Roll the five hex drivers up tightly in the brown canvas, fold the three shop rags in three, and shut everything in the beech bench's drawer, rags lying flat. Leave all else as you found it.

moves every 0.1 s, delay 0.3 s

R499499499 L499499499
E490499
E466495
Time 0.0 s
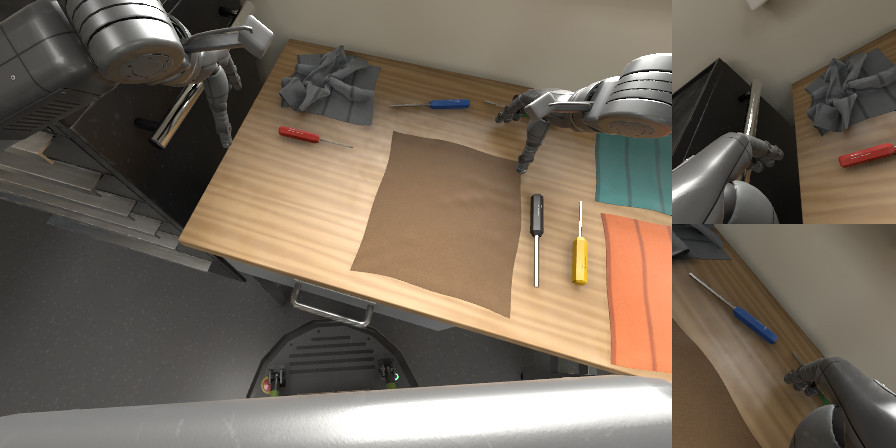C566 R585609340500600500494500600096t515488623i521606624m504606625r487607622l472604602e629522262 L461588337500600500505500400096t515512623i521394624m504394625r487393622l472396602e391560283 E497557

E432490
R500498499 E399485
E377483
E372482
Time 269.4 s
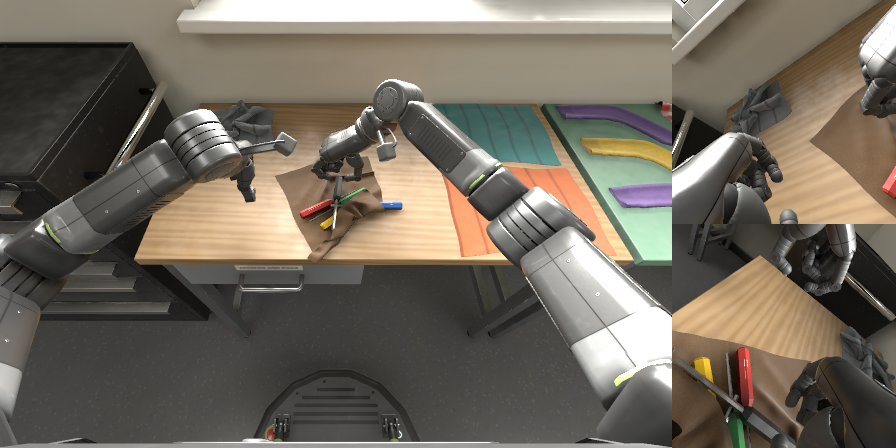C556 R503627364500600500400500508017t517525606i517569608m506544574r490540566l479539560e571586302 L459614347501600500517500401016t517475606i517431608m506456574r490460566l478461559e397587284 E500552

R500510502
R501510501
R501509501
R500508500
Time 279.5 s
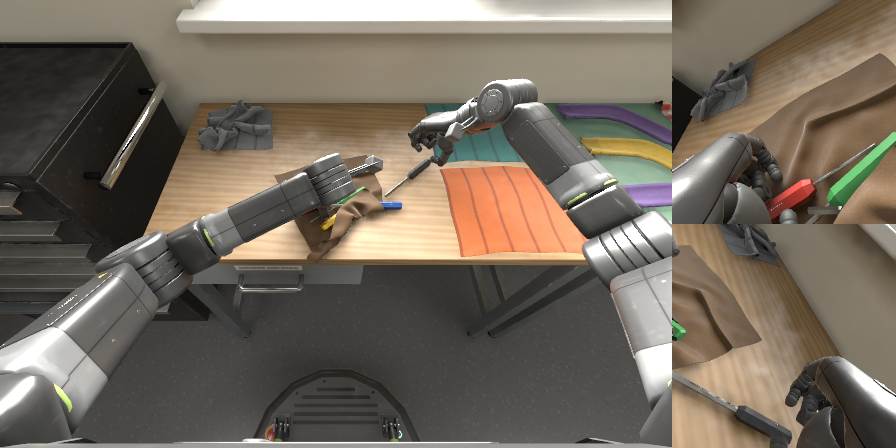C556 R555624380500600500439500579017t517525607i517569608m506544574r490540566l479539559e599585291 L490639355500600500547500412016t517475606i517431608m506456574r490460566l478461559e432600294 E500552

R501494490500509500500 Le499497502
hold
hold
R498499499499500500500
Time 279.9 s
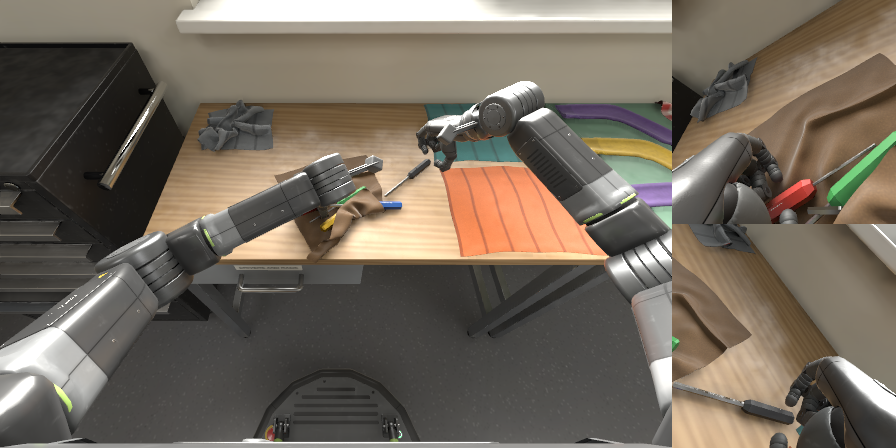C556 R556621374500600501456500590017t517525607i517569608m506544574r490540566l479539559e605586286 L490639355500600500547500412016t517475606i517431608m506456574r490460566l478461559e432600294 E500552

hold
R499498499500500500500
hold
Lt500500501
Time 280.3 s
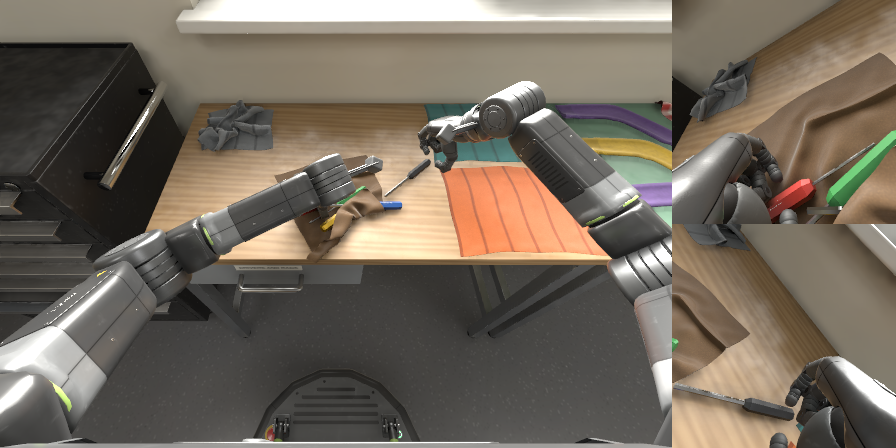C556 R556621373500600500458500591017t517525607i517569608m506544574r490540566l479539559e606586285 L490639355500600500547500412016t517475606i517431608m506456574r490460566l478461559e432599294 E500552

hold
L499500499
hold
L499501499
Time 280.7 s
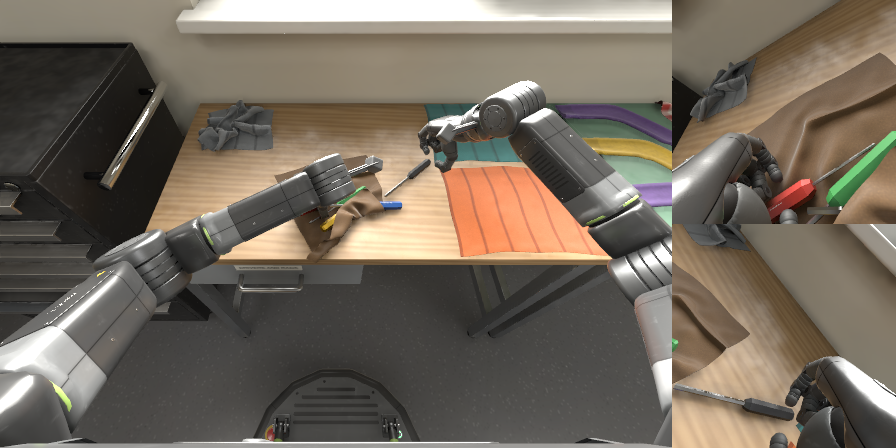C556 R556621373500600500458500591017t517525607i517569608m506544574r490540566l479539559e606586285 L490639355500600500547500412016t517475607i517431608m506456574r490460566l478461559e432599294 E500552

hold
hold
hold
Lt500496500i500504500
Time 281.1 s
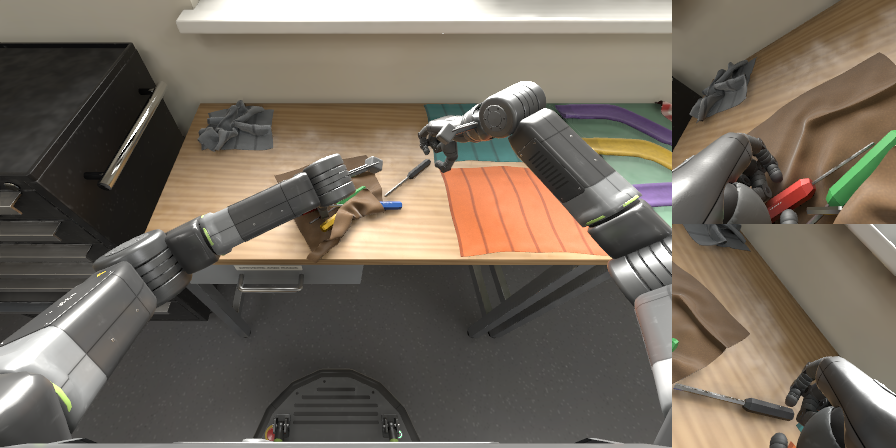C556 R556621373500600500458500591017t517525607i517569608m506544574r490540566l479539559e606586285 L490639355500600500547500412016t517475607i517431608m506456574r490460566l478461559e432599294 E500552

Lt500495500i500505500
Li500505500
Li501505500
Li501505500
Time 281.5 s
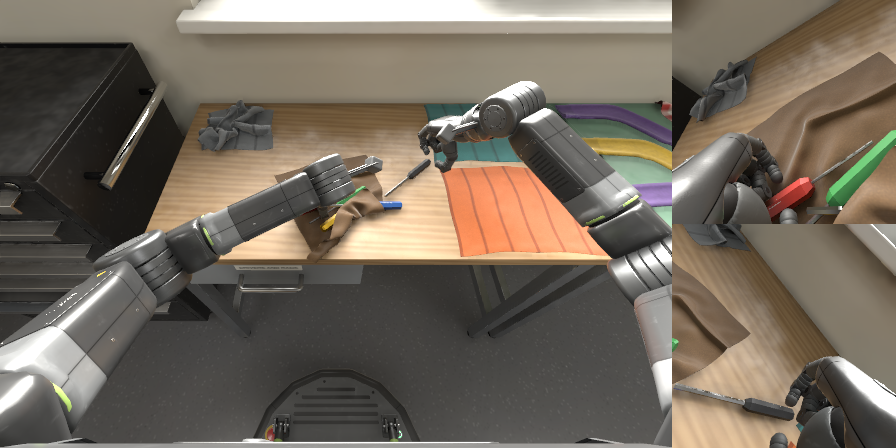C556 R556621373500600500458500591017t517525607i517569608m506544574r490540566l479539559e606586285 L490639355500600500547500412012t517472607i517434608m506456574r490460566l478461559e432599294 E500552

Lt501498500i501505500
Lt501501500i500501500
Lt500497498i500504498m500500499r500500499
Lt501493497i501507497m500500497r500500497l501500497
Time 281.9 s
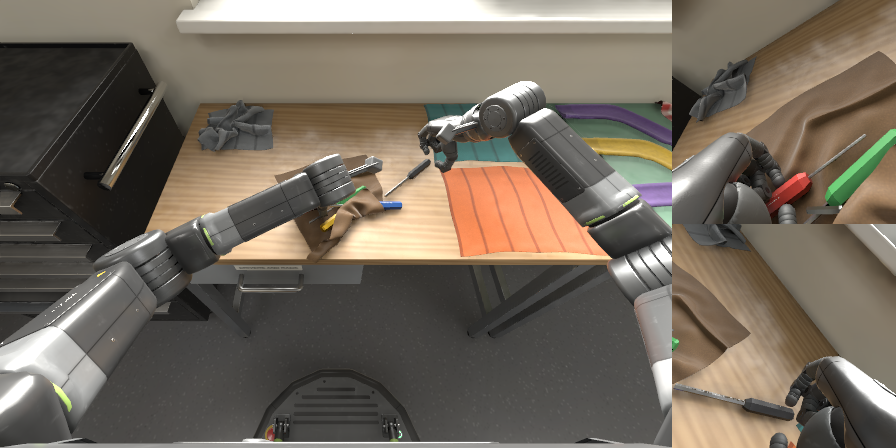C556 R556621373500600500458500591017t517525607i517569608m506544574r490540566l479539559e606586285 L490639355500600500547500412007t517470607i518439608m506457574r490460566l478461559e432599294 E500552

Lt501492497i501508496
Li501507497m500500497r500500497
Lt500497499i501504499m500500497r500500497l500500498
Lm500500497l500499498
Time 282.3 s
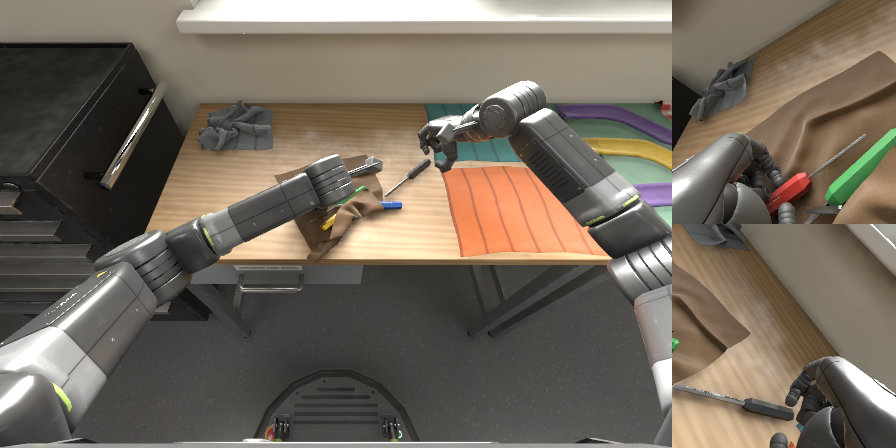C556 R556621373500600500458500591017t517525607i517569608m506544574r490540566l479539559e606586285 L490639355500600500547500412006t518469606i518440608m506456572r490460564l479461557e432599294 E500552

Lt500497498i501505498m500500497r500499498
hold
hold
L499498499
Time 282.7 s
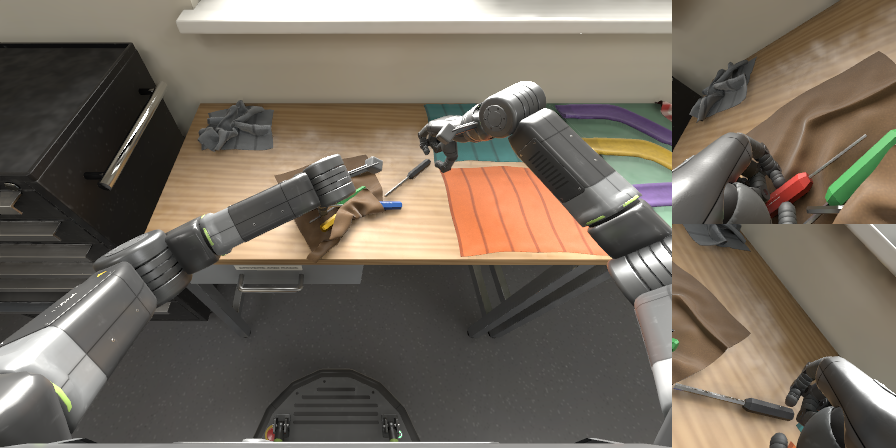C556 R556621373500600500458500591017t517525607i517569608m506544574r490540566l479539559e606586285 L490639355500600500547500412005t518468606i518439608m506456568r490460560l479460555e432599294 E500552

L499497499
L499494500
L499492500
L500490499t500496498i501506497r500499500
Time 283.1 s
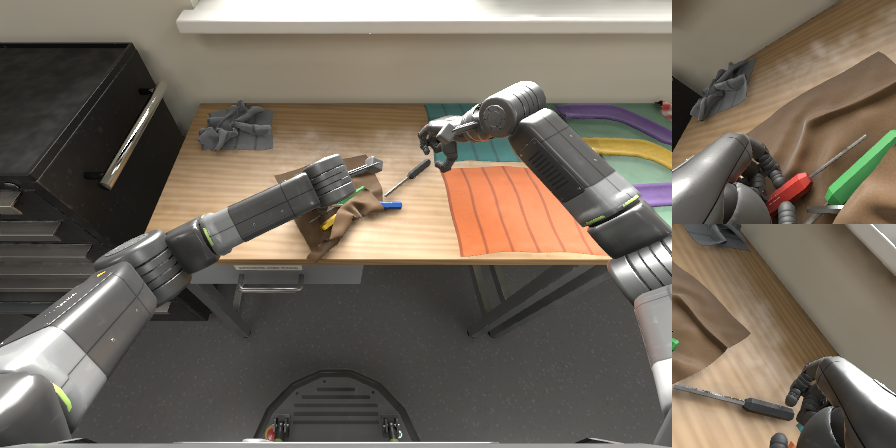C556 R556621373500600500458500591017t517525607i517569608m506544574r490540566l479539559e606586285 L490639355500600500547500412005t518468606i518440608m506456567r490459560l479460554e432599294 E500552

L500490499
L499490499t500495498i501507497m500499499r499499499l500499499
L499490499
L499492499t500493497i501509496m500499498r500499498l500499498
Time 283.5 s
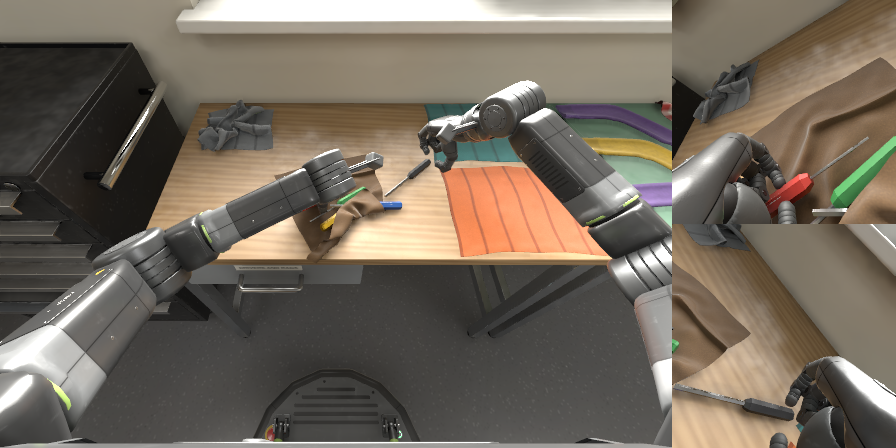C556 R556621373500600500458500591017t517525607i517569608m506544574r490540566l479539559e606586285 L490636355500600500547500412004t518468606i518440608m506456567r490459560l479460554e432598295 E500552

L500494499
Lt501492496m500500497r500499498l500500498
hold
hold
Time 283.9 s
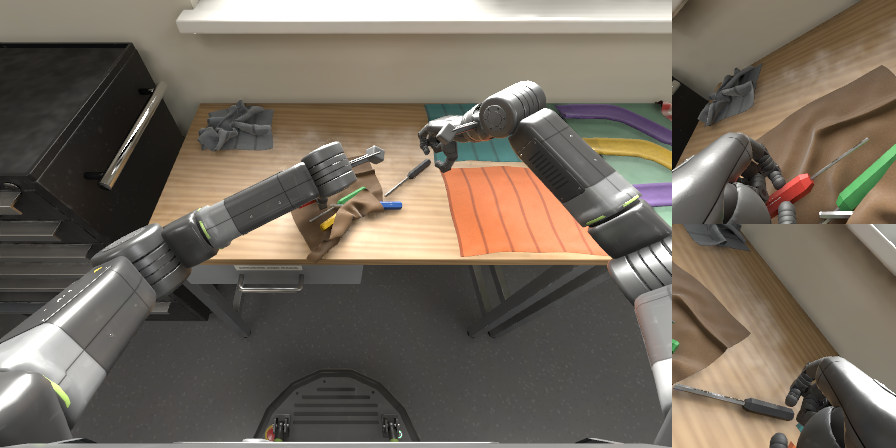C556 R556621373500600500458500591017t517525607i517569608m506544574r490540566l479539559e606586285 L490633355500600500547500412005t518468607i518440608m506455565r490458558l478459553e432597295 E500552

L497497500
L494494500
L490489500
L487486500500501500500
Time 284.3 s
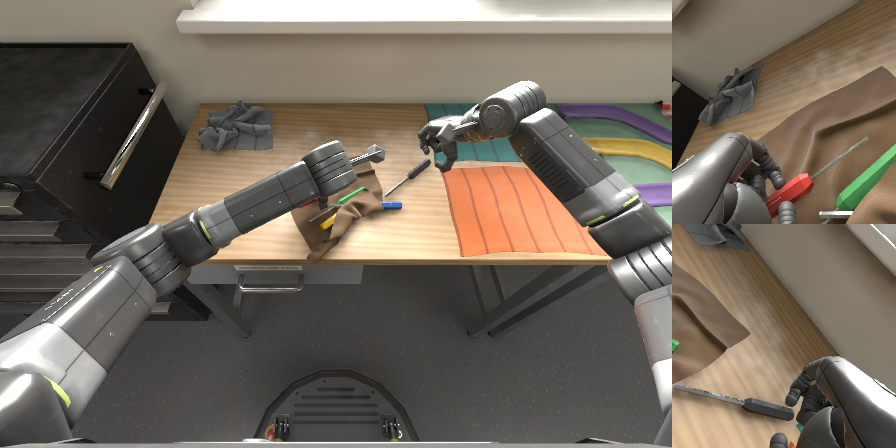C556 R556621373500600500458500591017t517525607i517569608m506544574r490540566l479539559e606586285 L490632355500600500547500412005t518468607i518440608m506455563r490457557l478459551e432597296 E500552

L479486501500502500500
L472487502500504500500
R498499498500501500500 L464492502500507500500e464492493
R496499496500502500500 L459496502500510500500
